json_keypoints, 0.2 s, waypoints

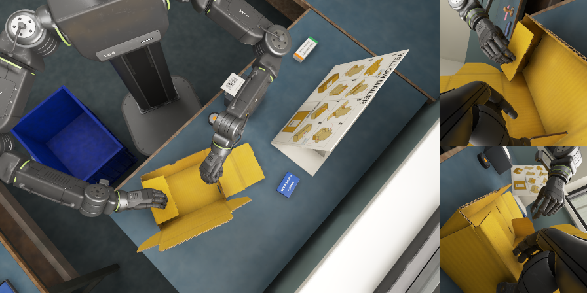R 552 -132 74, 36 16 -92, 0 98 17, 44, tips 14 20 104, 15 78 105, 2 74 105, -11 68 102, -23 69 92. L 561 79 103, 50 4 -87, -21 98 -7, 18, tips 12 -18 105, 12 -61 105, 5 -36 62, -8 -35 54, -19 -34 49. Base. Camera 704 27 1045, -24 11 -96, 41 91 1
{"right": {"points": [508.7, -151.6, 184.3, 551.7, -163.7, 68.5, 552.0, -101.1, 79.5], "thumb": [13.7, 19.9, 103.9], "index": [15.0, 78.4, 105.3], "middle": [1.8, 73.7, 104.5], "ring": [-10.5, 68.3, 102.0], "little": [-23.0, 69.0, 91.5]}, "left": {"points": [501.2, 73.5, 207.2, 557.2, 96.9, 101.9, 565.0, 60.1, 104.7], "thumb": [12.4, -18.1, 104.5], "index": [12.4, -60.8, 105.4], "middle": [5.3, -36.1, 61.8], "ring": [-8.5, -34.6, 54.2], "little": [-18.6, -33.6, 48.6]}, "base": [0.0, 0.0, 0.000]}

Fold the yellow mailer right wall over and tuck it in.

{"right": {"points": [510.9, -147.6, 177.6, 552.6, -156.8, 62.7, 553.1, -107.4, 69.8], "thumb": [17.9, 60.3, 82.6], "index": [16.9, 51.4, 103.3], "middle": [3.5, 53.4, 101.2], "ring": [-10.6, 68.0, 102.0], "little": [-22.9, 68.9, 91.5]}, "left": {"points": [504.0, 66.1, 234.8, 540.2, 93.1, 122.0, 563.5, 63.3, 128.9], "thumb": [12.7, -17.7, 104.6], "index": [12.4, -60.9, 105.4], "middle": [5.3, -36.4, 62.0], "ring": [-8.4, -34.3, 54.8], "little": [-18.3, -33.5, 48.0]}, "base": [0.2, 0.1, 0.000]}
